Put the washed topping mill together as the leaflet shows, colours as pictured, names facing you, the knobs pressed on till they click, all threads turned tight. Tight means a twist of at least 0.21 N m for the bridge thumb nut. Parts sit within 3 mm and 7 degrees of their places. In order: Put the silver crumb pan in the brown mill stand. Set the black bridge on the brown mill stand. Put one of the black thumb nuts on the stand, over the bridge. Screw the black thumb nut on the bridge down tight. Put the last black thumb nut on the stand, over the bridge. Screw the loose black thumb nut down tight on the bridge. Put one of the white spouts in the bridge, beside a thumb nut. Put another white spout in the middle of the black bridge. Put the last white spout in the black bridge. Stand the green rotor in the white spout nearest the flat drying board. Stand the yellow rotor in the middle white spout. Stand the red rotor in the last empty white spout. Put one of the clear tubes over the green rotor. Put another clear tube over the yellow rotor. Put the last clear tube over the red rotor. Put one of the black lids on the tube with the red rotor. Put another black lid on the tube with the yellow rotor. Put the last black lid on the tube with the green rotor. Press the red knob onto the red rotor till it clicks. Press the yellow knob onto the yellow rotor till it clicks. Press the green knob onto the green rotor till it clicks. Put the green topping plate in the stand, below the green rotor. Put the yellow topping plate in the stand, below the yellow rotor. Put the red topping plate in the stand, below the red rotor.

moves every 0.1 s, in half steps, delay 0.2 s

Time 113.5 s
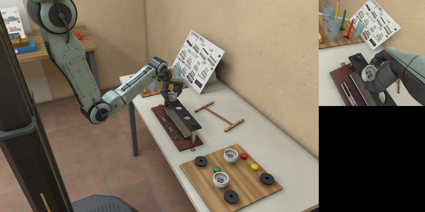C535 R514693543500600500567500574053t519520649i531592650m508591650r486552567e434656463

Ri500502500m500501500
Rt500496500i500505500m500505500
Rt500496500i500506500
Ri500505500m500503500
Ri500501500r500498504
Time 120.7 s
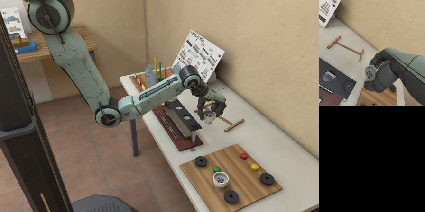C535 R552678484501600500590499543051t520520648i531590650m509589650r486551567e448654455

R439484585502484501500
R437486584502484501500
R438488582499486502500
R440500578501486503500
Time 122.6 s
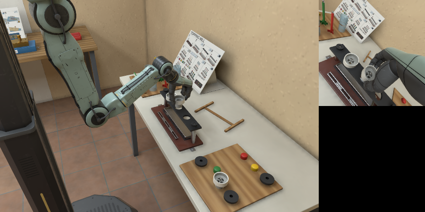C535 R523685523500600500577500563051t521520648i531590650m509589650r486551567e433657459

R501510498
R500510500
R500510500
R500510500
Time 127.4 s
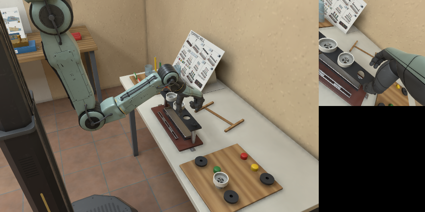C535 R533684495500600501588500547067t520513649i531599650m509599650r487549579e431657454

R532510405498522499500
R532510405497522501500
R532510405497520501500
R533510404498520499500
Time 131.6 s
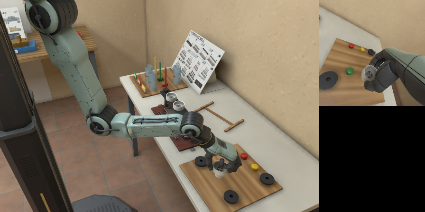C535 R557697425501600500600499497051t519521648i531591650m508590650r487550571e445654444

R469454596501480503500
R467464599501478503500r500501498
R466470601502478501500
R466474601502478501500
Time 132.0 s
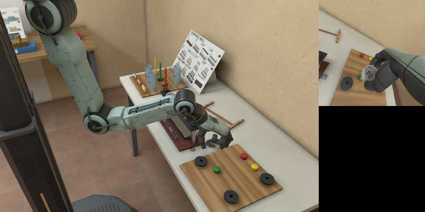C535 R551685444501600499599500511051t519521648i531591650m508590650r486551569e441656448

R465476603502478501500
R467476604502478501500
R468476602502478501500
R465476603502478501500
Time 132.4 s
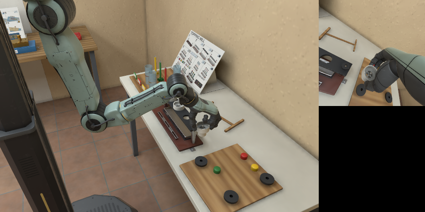C535 R544680463501600499597500525051t519521648i531591650m508590650r486551567e437657451

R465478603502478501500
R465486603503478502500
R468500597503478502500
R476526572502484501500
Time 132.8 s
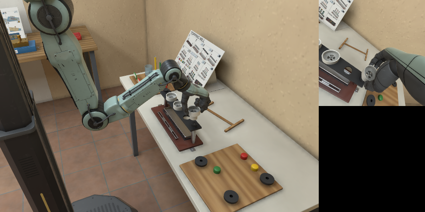C535 R536674488501600499591500542051t519521648i531591650m508590650r486551567e435657454

R485548545502490501500
R492548521
R499536506
R500520500
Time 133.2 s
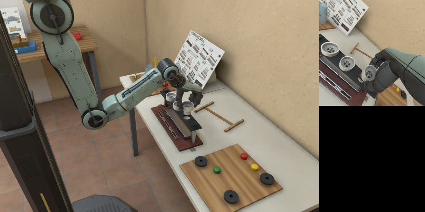C535 R531681502500600499586500551051t519521648i531591650m508590650r486551567e434657456

R500508500
hold
hold
hold
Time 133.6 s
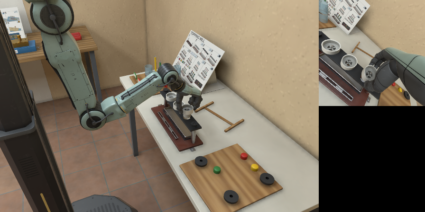C535 R531684502500600500586500551051t519521648i531591650m508590650r486551567e432657455

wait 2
R498502499
R498504499
R498506499
R500510500
R500512500
R500510500
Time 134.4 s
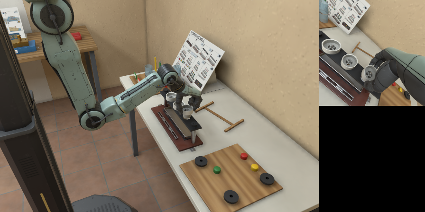C535 R531685502500600500586500551051t519521648i531591650m508590650r486551567e431657455

R500510500
R500512500
R500512500
R500510500
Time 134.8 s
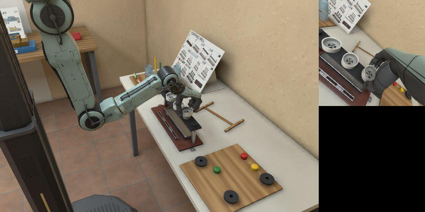C535 R531688502500600500586500551051t519521648i531591650m508590650r486551567e431657455

R500510500
R500510500
R500510500
R500512500
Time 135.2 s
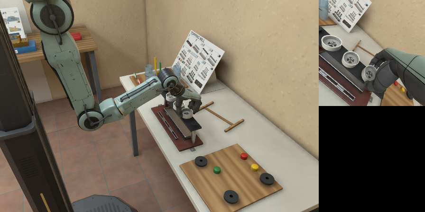C535 R531690502500600500586500551051t519521648i531591650m508590650r486551567e430657455

R500512500
R500510500
R500508500
hold
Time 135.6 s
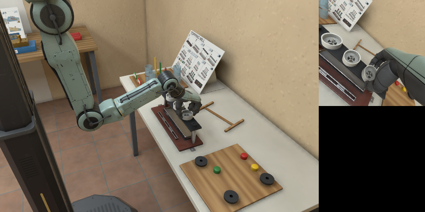C535 R531693502500600500586500551051t519521648i531591650m508590650r486551567e429657454

R500500500
hold
hold
hold
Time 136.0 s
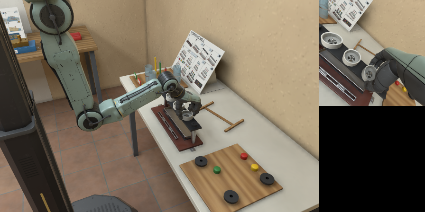C535 R531693502500600500586500551051t519521648i531591650m508590650r486551567e429657454

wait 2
Rt502516498i499492499m500493499
Rt500505500i500498500m500498500
Rt500499500i500501500m500501500
hold
Rt500499500i500501500
Ri500501500m500501500
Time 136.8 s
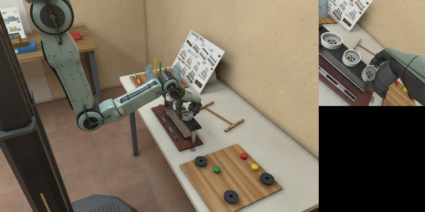C535 R531693502500600500586500551055t519519649i531593650m508592650r486551567e429657454

Rt500497500i500503500m500503500
Rt500497500i500503500m500504500
hold
Rt500499500r500498505
Rr500499506
Rr500499506
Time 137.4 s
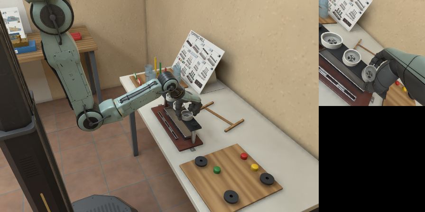C535 R531693502500600500586500551061t519516649i531596650m508596650r486551567e429657454

Rr500499507
Rr500499506
Rr500499505
R498496499t500499500i500502500m500502500
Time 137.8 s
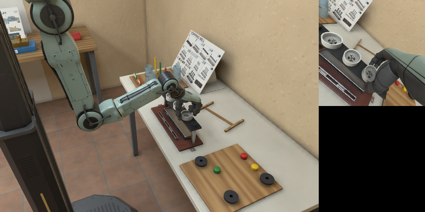C535 R531693502500600500586500551062t519515649i531596650m508596650r487550574e429657454

R498478499t500498500i500503500m500503500
R500460500
R502446501
R500444500
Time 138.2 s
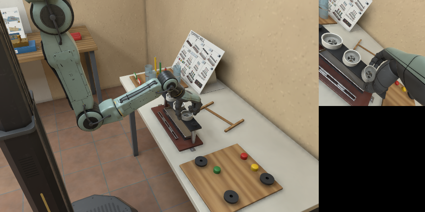C535 R531692502500600500586500551064t519515649i531597650m509597650r487549579e429657454

R500454500
R500470500
R500484500
hold
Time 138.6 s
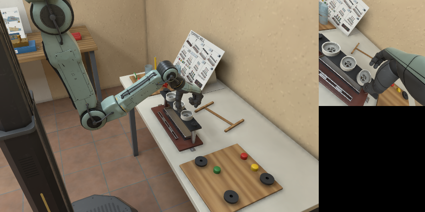C535 R531680502500600500586500551066t519514649i531599650m509599650r487549579e433657456

hold
hold
B501500503
B503500510
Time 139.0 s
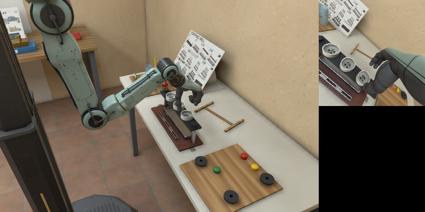C535 R531678502500600500586500551066t519514649i531599650m509599650r487549579e434657456

B506500519
B509500528
R501500503 B512500537
R499500504 B515501546
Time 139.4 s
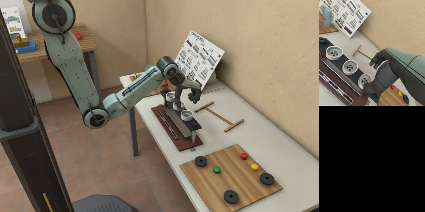C535 R530678507500600500584500555066t519514649i531599650m509599650r487549579e435657457

B517501552
B519501556
B520501560
R500500500500498500500 B521501564
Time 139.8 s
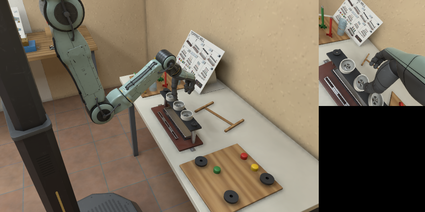C535 R526678529500600500575500566066t519514649i531599650m508599650r487549579e438657465

R499500501 B521501564
B521501564
B520501563
R500500500 B519501560
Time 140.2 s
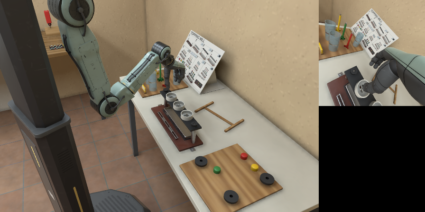C535 R515678556500600500560500580066t519514649i531599650m509599650r487549579e441657476

B518501554
B516501548
B514501541
B511501533
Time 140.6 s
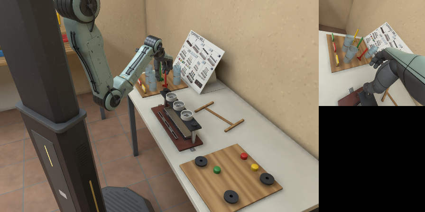C535 R500678578500600500545500589066t519514649i531599650m509599650r487549579e442657486

R501500497 B508501525
B505500515
R503498497500502500500 B502500506
hold
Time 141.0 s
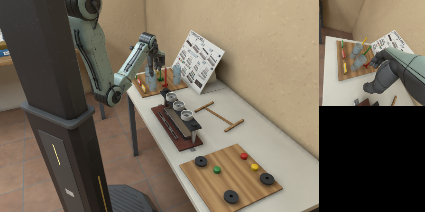C535 R491679588500600500537500593066t519514649i531599650m509599650r487549579e442657493

hold
hold
hold
hold
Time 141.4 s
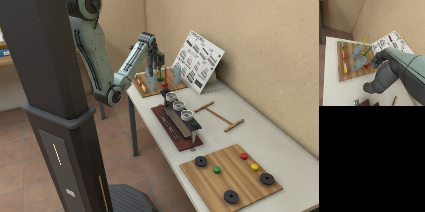C535 R491678589500600500537500593066t519514649i531599650m509599650r487549579e442657493

Rt500497500i498505501m499495498
Rt500489501i495513501m498478487
Rt500481501i493519501m498462467
Rt500479499i492516499m500461453
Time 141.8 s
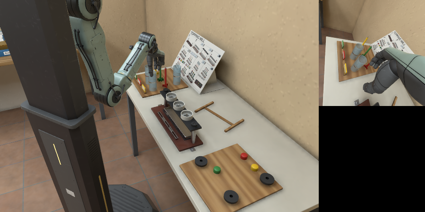C535 R491678589500600500537500593068t519512649i530602650m508596649r487549579e442657493

Rt501484498i493513497m500476455
Rm501491473
Rt500496499m501498493
Rm501500496
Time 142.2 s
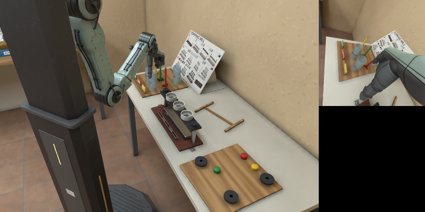C535 R491678589500600500537500593077t520490648i521619651m507553597r487549579e442657493

hold
R502498510t500507501i500497500
R505494528500498500500t500511501i499494500m500500499
R510488550500496500500t500511501i499491500
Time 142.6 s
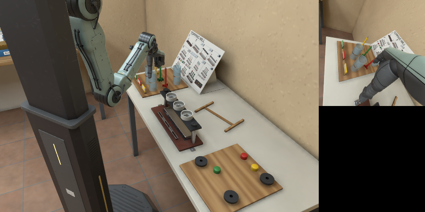C535 R491678589500600500537500593081t519487648i520621650m508553590r487549579e442657493

R513484568500496500500t500510500i500495499
R516482582500496500500t500510500
R517478590500494500500t500511500i500497499
R517476595502494499500t500511500i500493500
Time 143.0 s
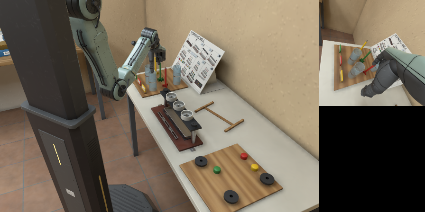C535 R494676601500600500535500594061t520501649i519609651m508553590r487549579e447655502

R519478598502494499500t500511500i500490500
R518484596502494499500t500510500i500490500
R517494595502496499500t500509500i500491500
R514512581502496499500t500509500i500490500
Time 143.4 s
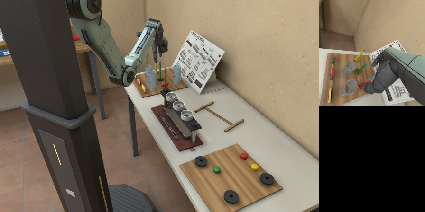C535 R497671622500600499530501595044t519514649i520601650m508553590r487549579e455648520

R509532555t500509500i500489500
R505542528t500509500i500489500
R503538507t500509500i501489500
R502526499t500508500i500493500
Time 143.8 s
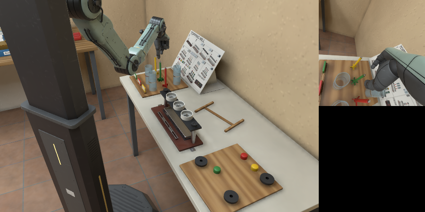C535 R500675637499600499528502596027t519525649i520589650m508553590r487549579e460640533

Rt500503500i501494500
Ri500497499
Rt500505498i501491498m500500499r500500499
Rt500502500i500499500m499500500r500500501
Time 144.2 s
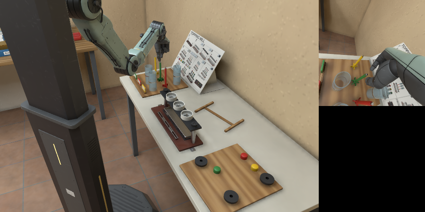C535 R500680638500600500528500596014t519533649i520580651m508552590r487549579e459640532

hold
Rr500500501
hold
Rm501500500
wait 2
R499520503
R496540506
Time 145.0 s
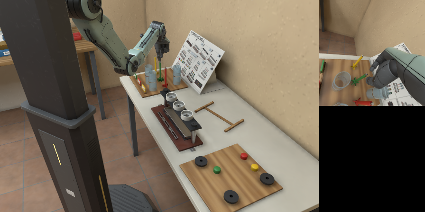C535 R500680638500600500528500596012t519535649i521578650m508553590r487549580e459640532

R496550506500498500500
R498548505t500503500i500497500
R499540503t500506500i500494500
R500530500
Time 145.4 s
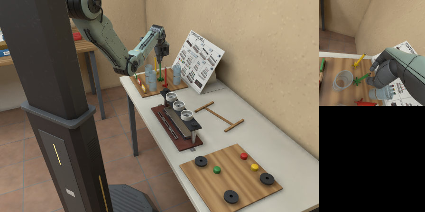C535 R500687639500600500527500596012t519535649i521578650m508553590r487549580e459641532

R499516498t500506500i501494500
Rt500505500i501494500
Rt500505500i501494500
Rt500501499i500497499
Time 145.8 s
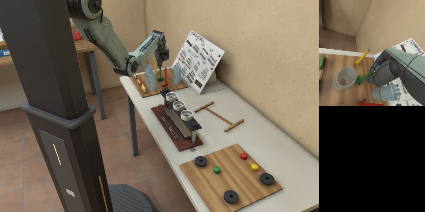C535 R500694639500600500527500596003t519541649i521572651m508553590r487549580e458641531

Rt501506498i501494498m500500499r500500498
Rt501511496i502489496m500499496r500500496
R501496502t501514495i502487495
R500480500t501513496m500500496r500500496
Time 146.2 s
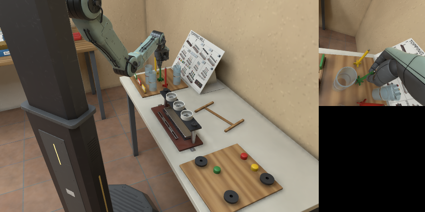C535 R500694639500600500527500596000t520542649i522569651m508553589r487549579e458641531

R500458500t501513496m500500496r500500497
R500438500t502513496m500500496r500500497
R500422500m500500496r500500497
R500410496
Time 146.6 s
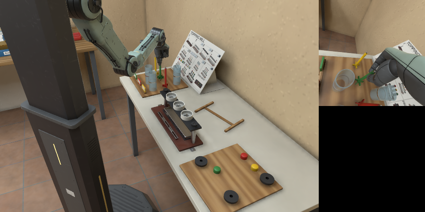C535 R500688639500600500527500596000t519543648i522568650m508552584r487549574e458641532

R504402488500502500500m500500496r500501497
R508404473498506501500
R512410454498508501500m500500496r500501497
R517424435498510501500
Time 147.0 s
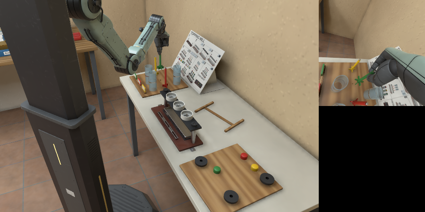C535 R500670638500600501528499596000t519543648i522568650m508552580r487549571e460639533

R519440421498512501500m500501498r500501498
R522454411498512501500
R523466404496514502500
R525476401496516502500
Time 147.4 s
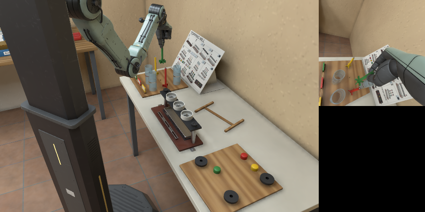C535 R504652622501600501536499593000t519543648i522568650m508553576r487550568e461641530

R524482400498516501500
R524490400498516501500
R523496398496514502500
R525498397496514502500
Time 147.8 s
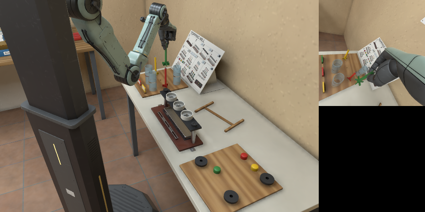C535 R508647603500600501546499589000t519543648i522568650m508553576r487551568e461646520

R525500397498516501500
R525502397498516501500
R526502399496516502500
R526502399496516502500
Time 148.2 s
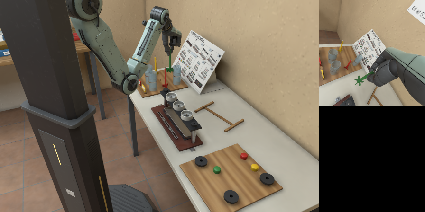C535 R514646578500600502557499582000t519543648i522568650m508553576r487551568e460651509

R523502398497516499500
R525502397497516499500
R525500397498516501500
R525500397498516501500
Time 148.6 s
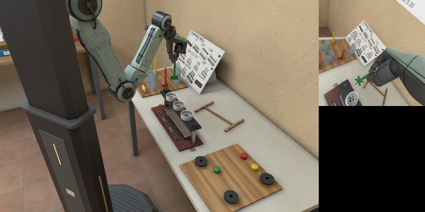C535 R519646559500600501565499576000t519543648i522568650m508553576r487551568e457654498

R526502399498516501500
R526502399496516502500
R523502398496516500500
R523504398497516499500
